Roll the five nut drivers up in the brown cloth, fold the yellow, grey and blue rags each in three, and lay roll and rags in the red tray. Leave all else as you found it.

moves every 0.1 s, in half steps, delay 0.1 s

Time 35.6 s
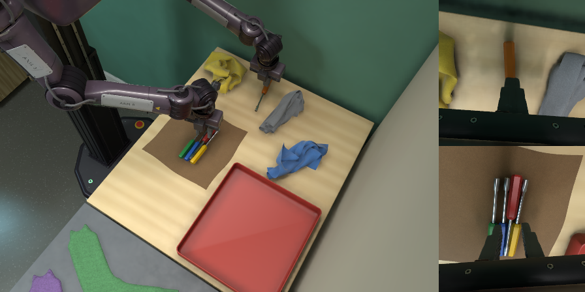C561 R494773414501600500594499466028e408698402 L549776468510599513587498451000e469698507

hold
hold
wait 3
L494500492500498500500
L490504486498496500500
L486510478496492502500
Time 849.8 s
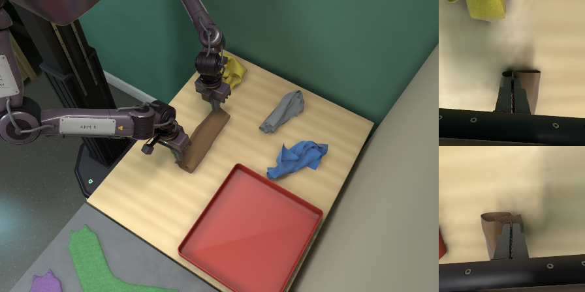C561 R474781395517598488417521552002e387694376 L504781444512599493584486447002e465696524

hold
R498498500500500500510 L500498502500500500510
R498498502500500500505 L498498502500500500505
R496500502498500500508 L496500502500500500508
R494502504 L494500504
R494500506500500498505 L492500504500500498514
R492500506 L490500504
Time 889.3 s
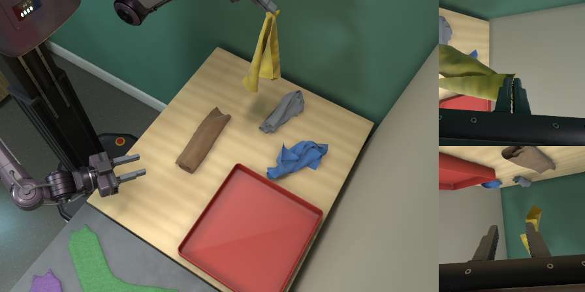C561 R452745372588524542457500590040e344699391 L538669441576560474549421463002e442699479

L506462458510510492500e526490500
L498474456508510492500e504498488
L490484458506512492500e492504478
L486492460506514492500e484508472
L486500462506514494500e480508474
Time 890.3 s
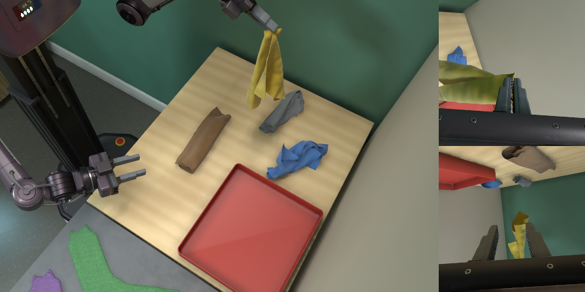C561 R452745372588524542457500590040e344699392 L536665419577554465528423443002e444699478

L470542470506518492500e507494566
L472540480504516494500e521484582
L476534488502512496500e525476580
L480530492502510496500e523472574
L484526494502508496500e525466570
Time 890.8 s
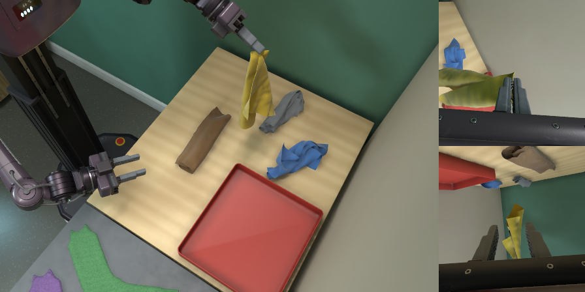C561 R452745372588524542457500590040e344699391 L529676413574551457515424437002e447696497

L484524496502506496500e525462564
L484522498502506496500e526460558
L486520500e524462550
L486520502502504498500e520462542
L488518502502504498500e518464536
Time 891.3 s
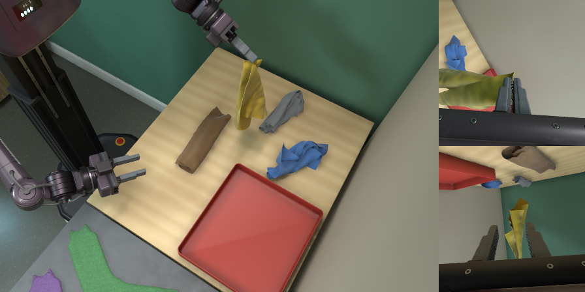C561 R452745372588524542457500590040e344699391 L526682412573550454510425435002e453686514

L488516500502504498500e516468530
L490516500500504498500e514472524
L490514502500502498500e512478520
L492510502500502498500e508484514
L494506502e506488508
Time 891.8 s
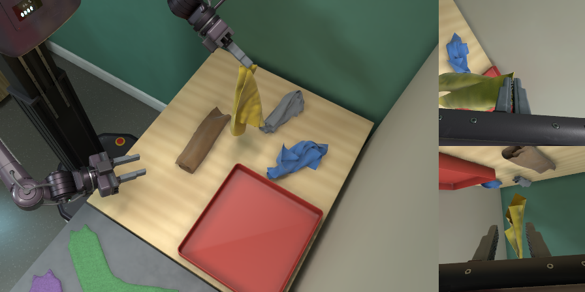C561 R452745372588524542457500590040e344699391 L523687412573550452507426434002e457677523

hold
hold
hold
hold
hold
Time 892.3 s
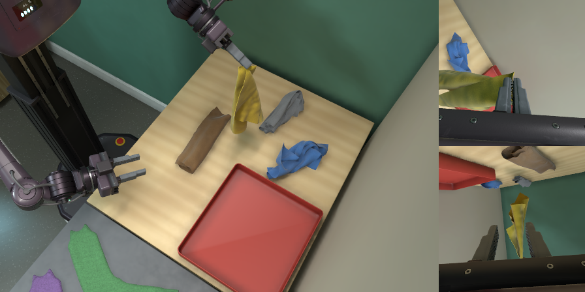C561 R452745372588524542457500590040e344699392 L523688413572549452507426434002e457675524

L496492500
L496490500
hold
hold
hold
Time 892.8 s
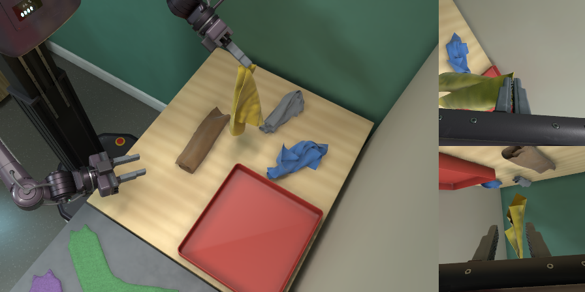C561 R452745372588524542457500590040e344699392 L523687412572549452507425434002e457676524

hold
L496498498
L496496494500502500500
L496496490500506502500e504506490
L494494486500508504500e506506486
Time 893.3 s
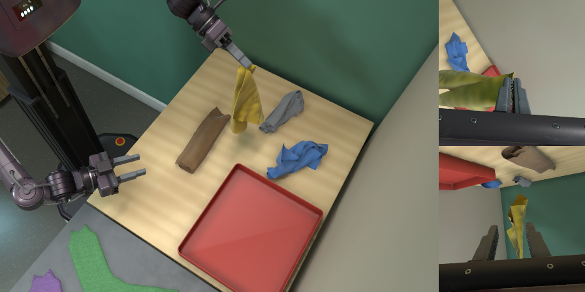C561 R452745372588524542457500590040e344699392 L523687412572549451506425434002e457676523

L492494480498512504500e508508482
L488496472498516508500e516506480
L482496464498522512500e530496476
L472498454498532516500e544484476
L460504448498540522500e552474476
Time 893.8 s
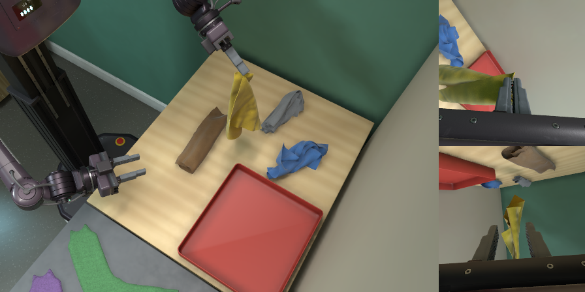C561 R452745372588524542457500590040e344699391 L520686404559554440501425434002e462677519

L448508454500544526500e548470480
L442512470502544526500e538470488
L438516487504542526500e528474494
L440514503504536524500e520478500
L446510516504530522500e512482504
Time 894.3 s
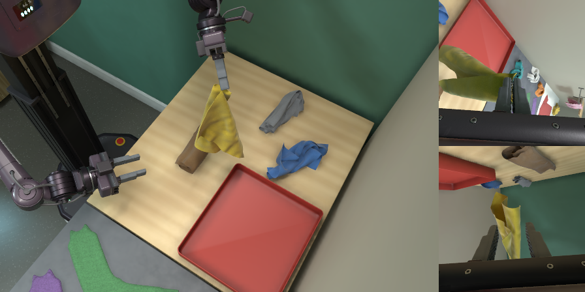C561 R452745372588524542457500590040e344699391 L507689395519563425494425435002e472670515

L456510520506524518500
L468508518504516512500
L482504510
L492500504502502502500
hold
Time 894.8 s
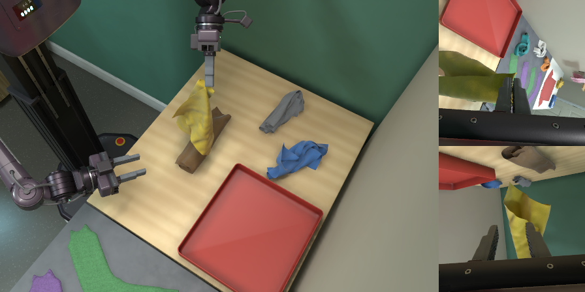C561 R452745372588524542457500590040e344699391 L498691399500567426493426433002e474666517

L496498500500500500500
hold
L498498500
hold
hold
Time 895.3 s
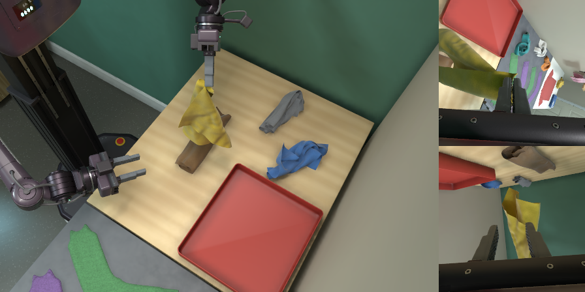C561 R452745372588524542457500590040e344699391 L498691399499567426493426433002e474666517

hold
hold
hold
hold
hold
